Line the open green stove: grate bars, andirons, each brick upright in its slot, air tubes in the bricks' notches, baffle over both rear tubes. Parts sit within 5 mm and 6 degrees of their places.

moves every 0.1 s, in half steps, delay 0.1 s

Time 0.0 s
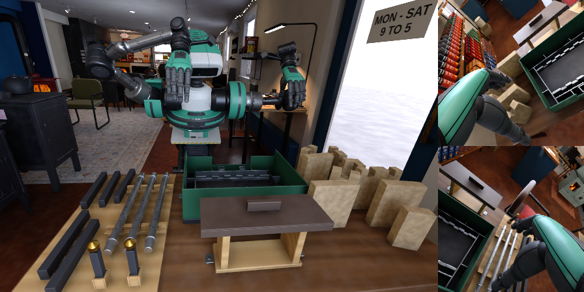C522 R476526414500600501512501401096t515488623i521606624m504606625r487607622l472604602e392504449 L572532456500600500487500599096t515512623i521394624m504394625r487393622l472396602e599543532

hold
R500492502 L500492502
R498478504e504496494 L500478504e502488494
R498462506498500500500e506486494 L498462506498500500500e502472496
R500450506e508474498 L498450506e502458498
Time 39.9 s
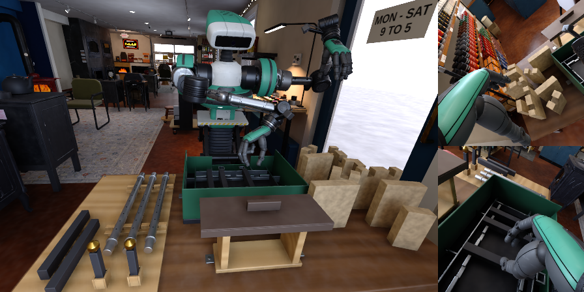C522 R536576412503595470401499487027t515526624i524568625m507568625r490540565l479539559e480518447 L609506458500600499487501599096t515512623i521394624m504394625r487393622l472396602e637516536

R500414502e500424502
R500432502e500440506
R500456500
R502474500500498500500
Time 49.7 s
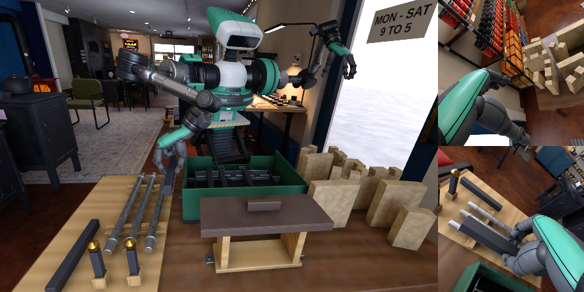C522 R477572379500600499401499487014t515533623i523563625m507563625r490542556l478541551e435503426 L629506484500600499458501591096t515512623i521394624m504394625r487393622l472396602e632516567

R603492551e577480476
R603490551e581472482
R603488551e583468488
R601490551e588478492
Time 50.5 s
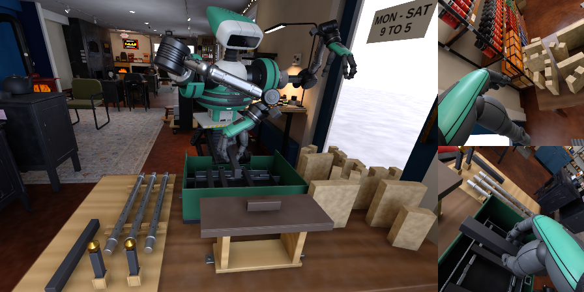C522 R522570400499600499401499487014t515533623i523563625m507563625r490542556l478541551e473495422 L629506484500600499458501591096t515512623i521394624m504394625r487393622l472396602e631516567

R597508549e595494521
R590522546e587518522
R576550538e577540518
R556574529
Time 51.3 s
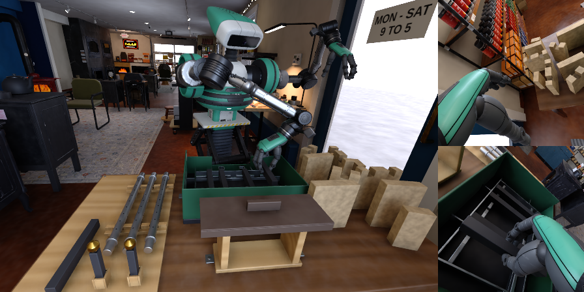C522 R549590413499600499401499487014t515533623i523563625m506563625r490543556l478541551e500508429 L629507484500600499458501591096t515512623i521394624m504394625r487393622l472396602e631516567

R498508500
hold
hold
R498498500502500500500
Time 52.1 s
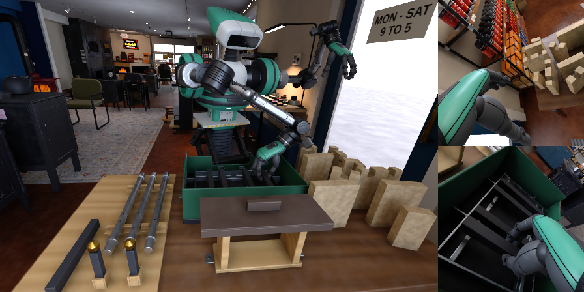C522 R549598413499600500401499487014t515533623i523563625m506563625r490543556l478541551e501513429 L629507485500600499458501591096t515512623i521394624m504394625r487393622l472396602e631516567

R498518500
R498514500
R498510502
R500502502500500500500
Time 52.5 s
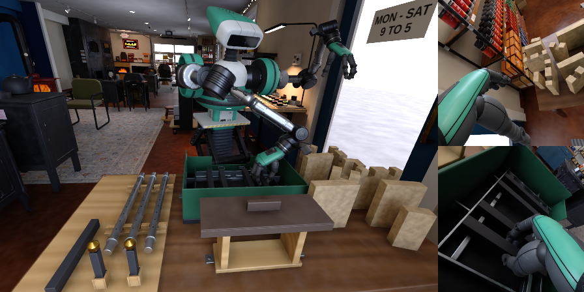C522 R548603413498600500401498486014t515533623i523563625m506563625r490543556l478541551e502516430 L629507485500600499458501591096t515512623i521394624m504394625r487393622l472396602e631516567

hold
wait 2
R498500500t501511496i499494498m500494497
Rt500501500i500500501m500499500
Rt500499500i500501500m500501500
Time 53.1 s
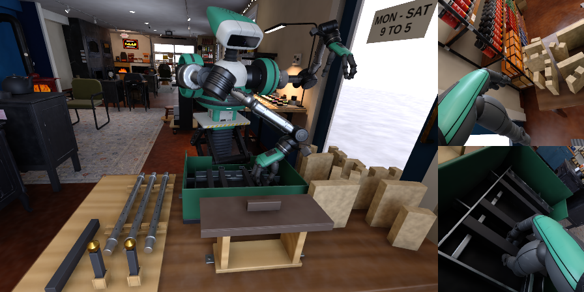C522 R548603413498600500401498486015t515532623i523563625m506562625r490543556l478541551e502516430 L629506485500600499458501591096t515512623i521394624m504394625r487393622l472396602e631516567

Rt500499500i500502500m500502500
Rt500499500i500502500m500503500
Rt500498500i500503500m500504500
Ri500502500m500505500
Ri500500499
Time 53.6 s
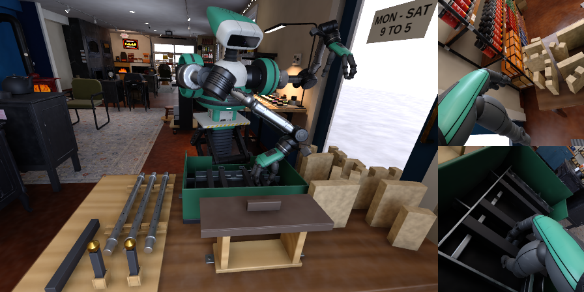C522 R548603413498600500401498486021t515529624i523566625m506564624r490543556l478541551e502516430 L629507485500600499458501591096t515512623i521394624m504394625r487393622l472396602e631516567

Ri500499500m500505501
Rm500505501
R498492500m500506501
R498478500m500506502
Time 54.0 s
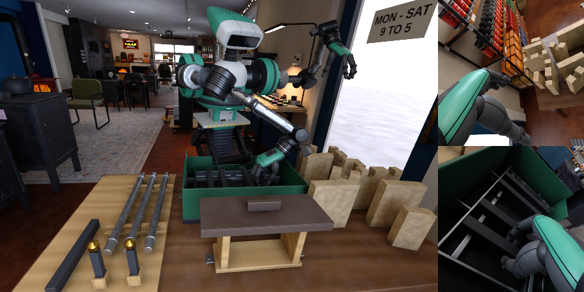C522 R549603413498600500401498486022t515529624i523566625m506566624r490543556l478541551e502516430 L629507485500600499458501591096t515512623i521394624m504394625r487393622l472396602e631516567

R496454498
R494428496t500499500m500502501
R479416489t500497500i500502500m500499500r500500503l501498503
R459416476500500500500r500498506l501498505
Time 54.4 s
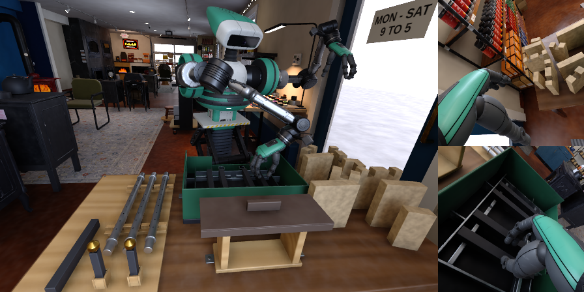C522 R546589412498600500401498486026t515527624i523566625m506570626r490543557l478541551e497507428 L629506485500600499458501591096t515512623i521394624m504394625r487393622l472396602e631516567

R436434461498500500500i501502500m500498499r500499503l500499504
R417460450496500498500t500499501m500499500r500498505l500500505
R407482445i500501501r500499504
R405492445496502500500r500498503l501499503
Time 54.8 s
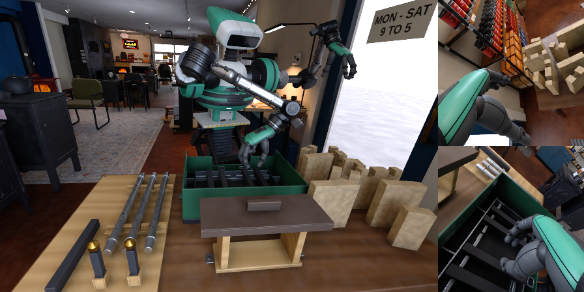C522 R530579402500600498401500486028t515525624i524568625m506569625r490541564l478539558e480498423 L629506485500600499458501591096t515512623i521394624m504394625r487393622l472396602e631516567

R407494445r500500502l501500501
R407494445496500500500l500500501
R405496445496500500500r500500501
R405496445496502500500
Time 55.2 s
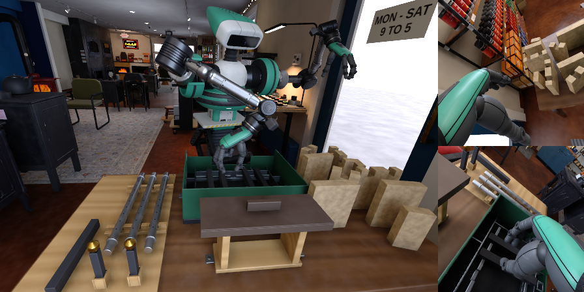C522 R509578390500600495401499487028t515525625i523568626m506569626r490540566l478539559e462496421 L629506485500600499458501591096t515512623i521394624m504394625r487393622l472396602e631516567

R407496445494502500500
R407494445
R405494445496500500500
R405494445496500500500
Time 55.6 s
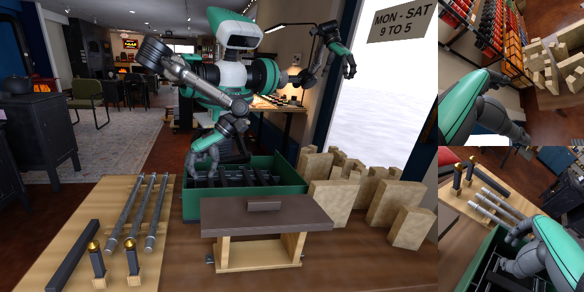C522 R488577377501600492401500487028t515525625i523568626m506569626r490540566l478539560e446496423 L629506485500600499458501591096t515512623i521394624m504394625r487393622l472396602e631516567

R405496445496502500500e437516515
R407496445494502500500e435532515
R405496445494500500500e441530517
R405496445496500500500e447530519 Le500500502
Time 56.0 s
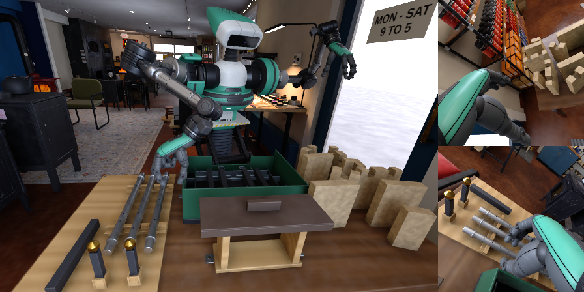C522 R468577365501599489401500488028t515525625i523568626m506569626r490540566l478539560e433501427 L629507485500600499458501591096t515512623i521394624m504394625r487393622l472396602e631516567

R407492445494502498500
R405496447
R405496445494500500500e473522513
R407498445
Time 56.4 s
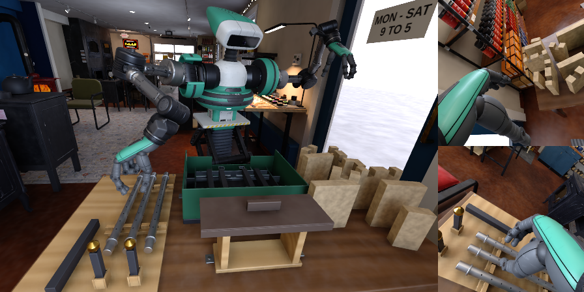C522 R447575353502599486401500488028t515525625i523568626m506569626r490540566l478539560e425506431 L629506485500600499458501591096t515512623i521394624m504394625r487393622l472396602e631516567

R407506447496500500500
R411518446494502500500
R419540452
R436564459496500500500
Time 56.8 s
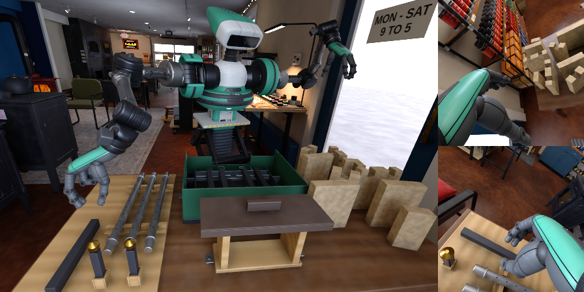C522 R427580341502599484401500489028t515525625i523568626m506569626r490540566l478539560e425510430 L629506485500600499458501591096t515512623i521394624m504394625r487393622l472396602e631516567

R457580472496500498500
R477584483
R492568492
R500544498
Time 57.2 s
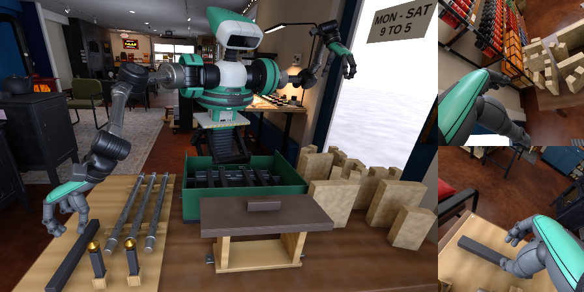C522 R420596337503598483401501489028t515525625i523568626m506569626r490540566l478539560e430518427 L629506485500600499458501591096t515512623i521394624m504394625r487393622l472396602e631516567

R502522500
hold
R502502502
hold
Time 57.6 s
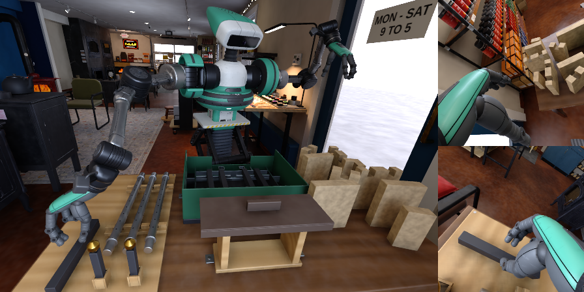C522 R421599337503598482401501489028t515525625i523568626m506569626r490540566l478539560e431519427 L629506485500600499458501591096t515512623i521394624m504394625r487393622l472396602e631516567

hold
R500510500
R500522500
R502532500
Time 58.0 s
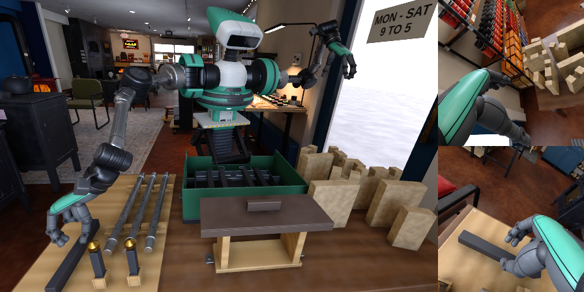C522 R421602337502598482401500489028t515525625i523568626m506569626r490540566l478539560e432521426 L629506485500600499458501591096t515512623i521394624m504394625r487393622l472396602e631516567

R502536500502500498500t500502500i500498500m500499500
R500532500m500498500
R500524500
R500514502
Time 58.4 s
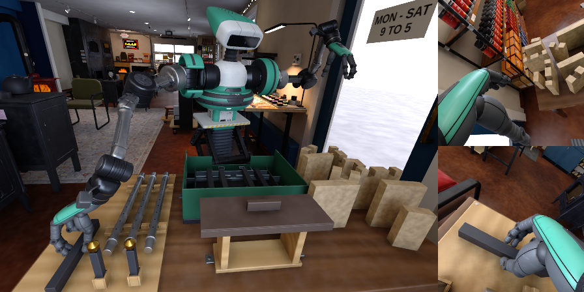C522 R421609337503598483401502489025t515527625i523567626m506567626r490540566l478539560e435525425 L629506485500600499458501591096t515512623i521394624m504394625r487393622l472396602e631516567

hold
hold
Rt500503500i500496500m500497500
Rt500506500i500493500m500494500
Ri500493500
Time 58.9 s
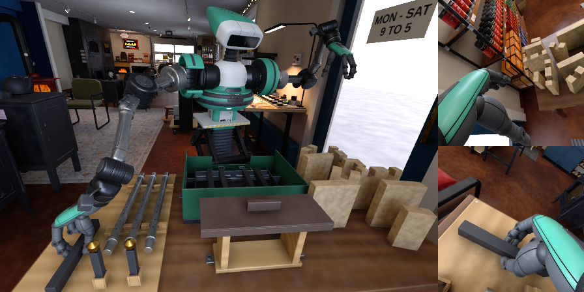C522 R421609337503598483401501489021t515529625i523564626m506565626r490540566l478539560e435525425 L629506485500600499458501591096t515512623i521394624m504394625r487393622l472396602e631516567

Rt500501500m500494500
Rt501507498i500495498m500497498
Rt502518494i499491496m500493496r500500498l501500498
Rt503527490i498487495m499489495r500500497
Rt503529489i497485495m499488495r500500497l501501497
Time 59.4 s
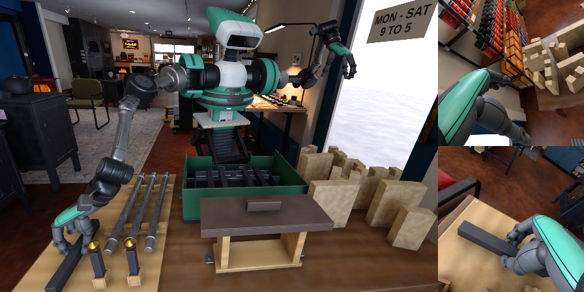C522 R421609337503599483401501489015t515531625i524561626m506561625r490540565l479539558e435525425 L629506485500600499458501591096t515512623i521394624m504394625r487393622l472396602e631516567

R500496500t503528489r500500497
R500488500t503527489m500488494r500500497l501500498
R500476500i498485494r500500497l500500498
R500450500
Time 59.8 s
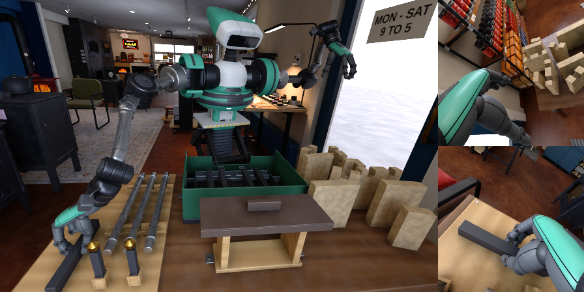C522 R421609337503599483401501489014t515532624i523561626m506562625r490540561l479540556e434524425 L629506484500600499458501591096t515512623i521394624m504394625r487393622l472396602e631516567

R500424502r500501497l500500498
R504398506e467446514
R510388509r500501498l500501498
R523390517
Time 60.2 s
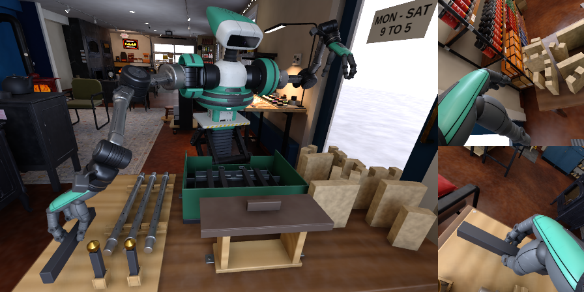C522 R421592337503598483401501489014t514532624i524561626m507562625r490541558l479540553e427514428 L629506484500600499458501591096t515512623i521394624m504394625r487393622l472396602e631516567

R535398524
R552408535t504527489r500501499l500501499
R567424549
R579446556
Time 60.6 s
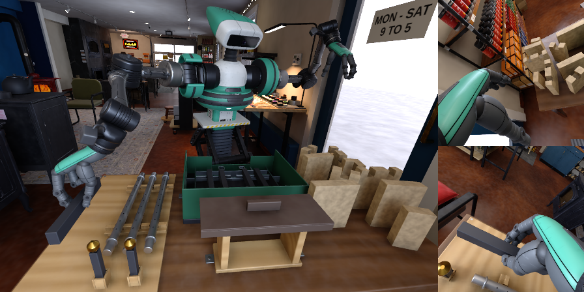C522 R430573344503598483401501489014t515532624i524561626m507562625r490542557l478541552e421507433 L629506484500600499458501591096t515512623i521394624m504394625r487393622l472396602e631516567

R585464560r499501499
R589480562500500500500
R591490564e508488496
R591496564e513486489
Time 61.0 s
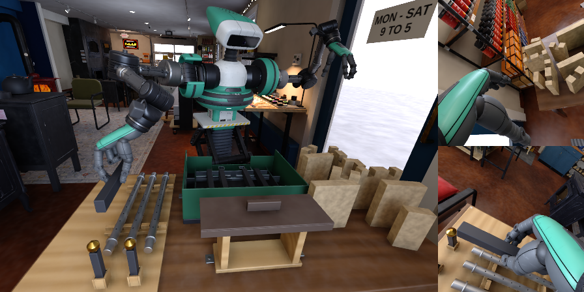C522 R448567357503598482401501489014t515532624i524561626m507562625r490542556l478542551e420505434 L629506484500600499458501591096t515512623i521394624m504394625r487393622l472396602e631516568

R591498564e521490485
R591500566e527494481
R591496564e533492478
R591496566e539488478
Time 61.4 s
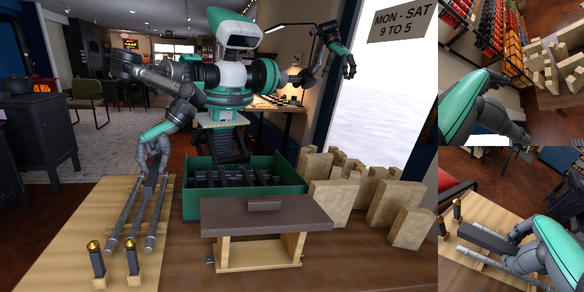C522 R467568370503598482401501489014t515532624i524561626m507562625r490543556l478542551e426504430 L629506484500600499458501591096t515512623i521394624m504394625r487393622l472396602e631516567

R591498566e547488476
R591498566500498498500e553490475
R589498566e559488475
R589498566e569478477
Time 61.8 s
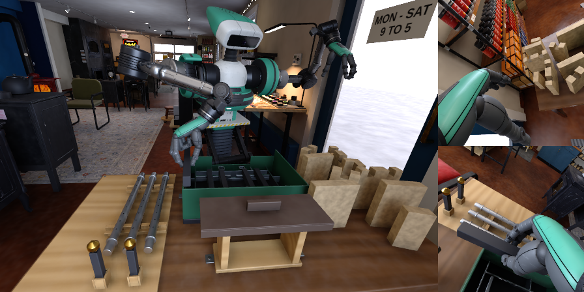C522 R487568384503598482401501489014t514532624i524561626m507562625r490543556l478542551e437501425 L629507485500600499458501591096t515512623i521394624m504394625r487393622l472396602e631516567

R589498566t505527489m499487494e577472482 Le500498502
R589498566e583466488
R587504564e590480489
R585516560e586500490
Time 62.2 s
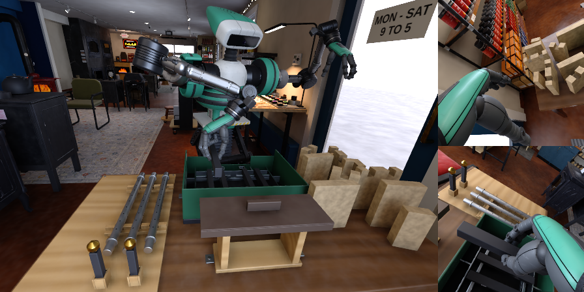C522 R504569396503598482401501489014t515532624i524561626m507562625r489543556l478542551e450496423 L629507485500600499458501591096t515512623i521394624m504394625r487393622l472396602e631516567

R579538556502498500500e588504494
R562560547e584506500
R544576534e568526499
R525576521e542540496
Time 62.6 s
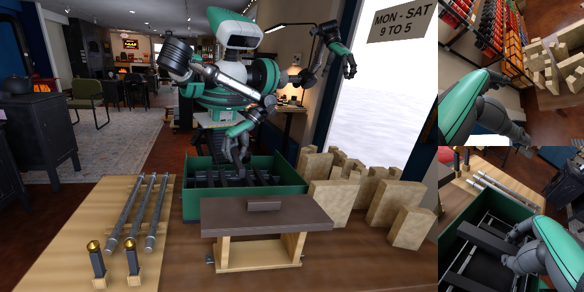C522 R521580409502598482401500488014t515532624i524561626m507562625r489543556l478542551e473499421 L629506485500600499458501591096t515512623i521394624m504394625r487393622l472396602e631516567

R510564509e526536497
R504540502e516522499
R500522502e506512500
R498506502e502502500
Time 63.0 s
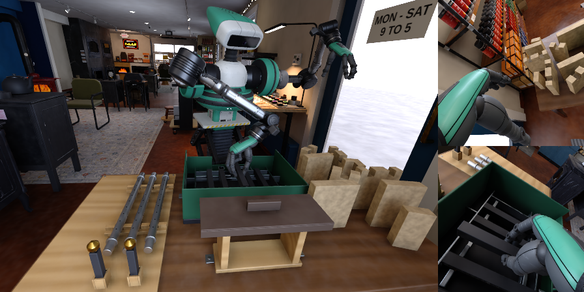C522 R524593410503598483401501488014t515532624i524561626m507562625r489543556l478542551e477505421 L629506484500600499458501591096t515512623i521394624m504394625r487393622l472396602e631516567

hold
hold
hold
R498500502500502498500
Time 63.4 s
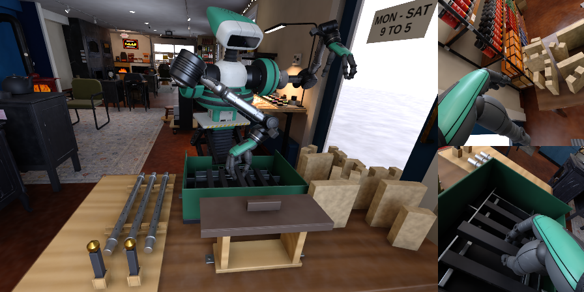C522 R524594410503598483401501488014t515532624i524561626m507562625r489543556l478542551e477505421 L629507485500600499458501591096t515512623i521394624m504394625r487393622l472396602e631516567

R496506502
R496514502502502498500
R496520502
R496520502500500498500
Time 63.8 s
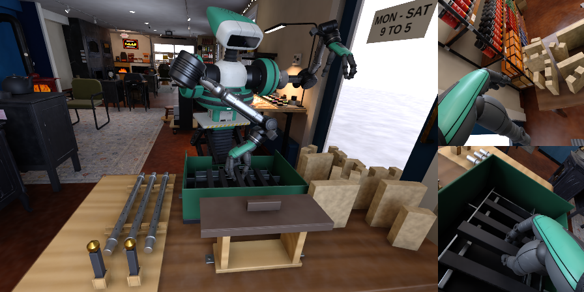C522 R523598411504599484401502489014t515532624i524561626m507562625r490543556l478542551e477507420 L629506485500600499458501591096t515512623i521394624m504394625r487393622l472396602e631516567

R498518502
R500514502
R500510500
hold
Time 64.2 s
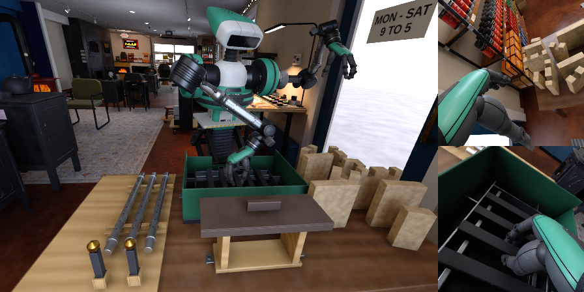C522 R523602411505598483401503489014t515532624i524561626m507562625r489543556l478542551e477509420 L629506485500600499458501591096t515512623i521394624m504394625r487393622l472396602e631516567

hold
hold
hold
R500500502t504521493i498488496m499490496
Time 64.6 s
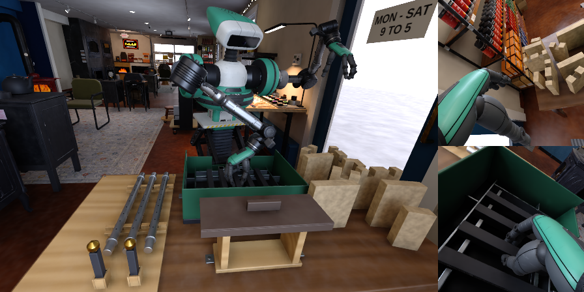C522 R523603410504598483401503489014t515532624i524561626m507562625r489543556l478542551e478510420 L629507485500600499458501591096t515512623i521394624m504394625r487393622l472396602e631516567

Rt501507498i499496499m499497499
Rt500499500i500501500m500501500
Rt500499500i500501500m500501500
Rt500498500i500501500m500502500
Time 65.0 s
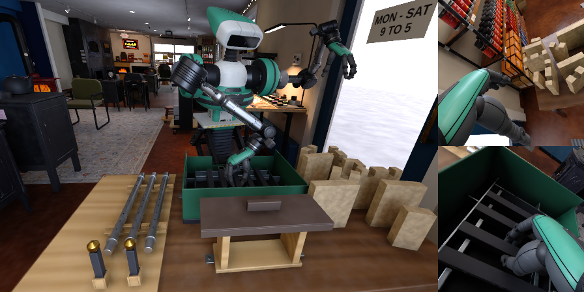C522 R523603411504598483401503489018t515530625i524563626m507563626r489543556l478542551e478510420 L629506485500600499458501591096t515512623i521394624m504394625r487393622l472396602e631516567

R498500500t500498500i500502500m500502500
Rt500495499i500505499m500506499r500499501l500499501
Rt500496500i499505499m500508499r501497503l500500503
Rt500497500m499508500r500498506l501498505
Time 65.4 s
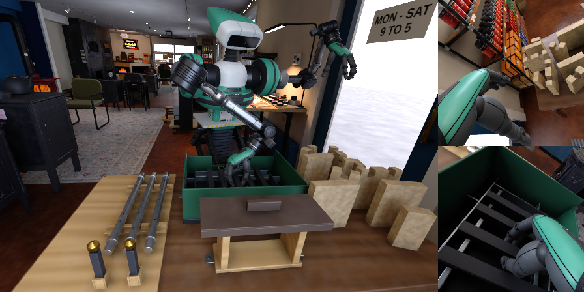C522 R524603411505598483401503489025t515526624i524568625m507565624r490541557l478541553e478510420 L629507485500600499458501591096t515512623i521394624m504394625r487393622l472396602e631516567

Ri500501500m499508500l501499503
R496500500m499508501r500500503l501498503
R496494500r500500502l501499503
R496484500r500500502
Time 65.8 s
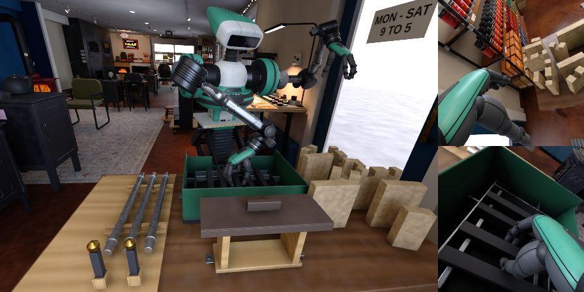C522 R524602411505598483401503489029t515525624i524569625m506570624r490540563l479539557e478510420 L629507485500600499458501591096t515512623i521394624m504394625r487393622l472396602e631516567

R496470500r500500502
R498464500m500503501r500500502l500500501
R500472500m500499501r500500502l500500501
R502482500m500495500
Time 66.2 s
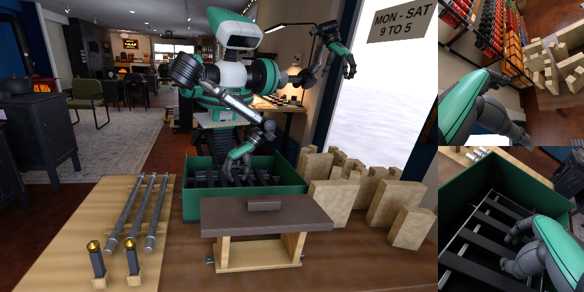C522 R523596411505598483401503489031t515525624i524569625m506574626r490540565l479539559e475506420 L629506485500600499458501591096t515512623i521394624m504394625r487393622l472396602e631516567

hold
R500498500
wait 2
Rt500499500i500502500m500499500
Rt500492501i499511502m500491494
Rt500478502i497524502m499478477
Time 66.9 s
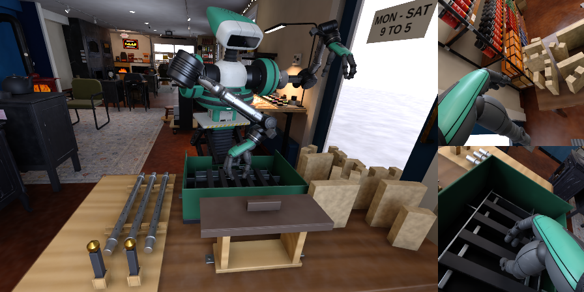C522 R523595411505598483401503489030t515524625i524570626m506568625r490540566l479539560e475506420 L629506485500600499458501591096t515512623i521394624m504394625r487393622l472396602e631516567

Rt500469499i495529499m500478462
Rt500472497i494524496m500489462
Ri494513497m501497475
hold
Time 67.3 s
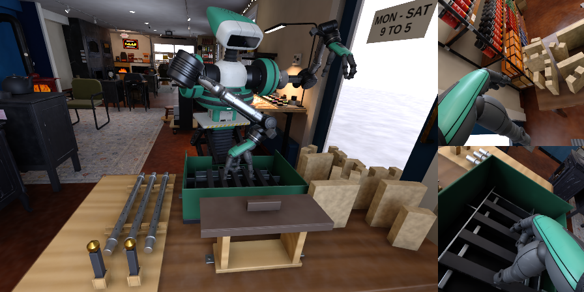C522 R523595411505598483401503489063t515495625i519600626m505544586r490540566l479539560e475506420 L629506485500600499458501591096t515512623i521394624m504394625r487393622l472396602e631516567

Rm500499495
hold
R500488500t500505501i500495501
R498472500t500511501i500490501
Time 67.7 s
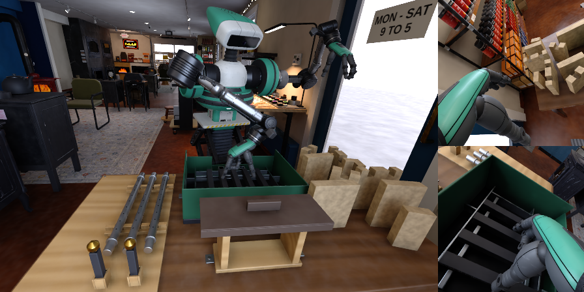C522 R523595411505598483401503489071t515488623i515603625m506544574r490540566l479539560e475505420 L629506485500600499458501591096t515512623i521394624m504394625r487393622l472396602e631516567

R494450492t500514501i500489500
R485428479498500500500t500513500i500492499
R470426459t500512500i500491499
R453440438496500500500t500513500i500488500
